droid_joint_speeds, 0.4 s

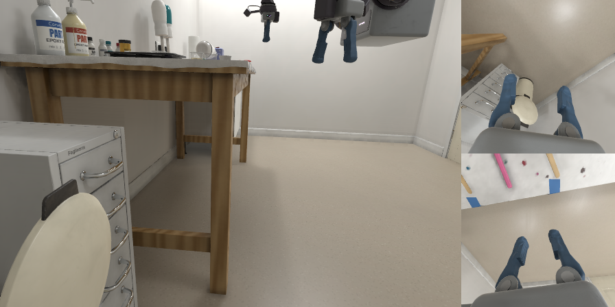R joints 149 36 44 113 68 -39 -29, 352 -233 912, 0 0 -100, 9 -100 0, 34. L joints 143 8 -55 125 -28 -24 -9, 244 435 804, 0 0 -100, -50 86 0, 66. Torso joints 411. Base. Camera 392 1009 765, 7 -96 -28, -100 -8 3

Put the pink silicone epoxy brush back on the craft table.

done
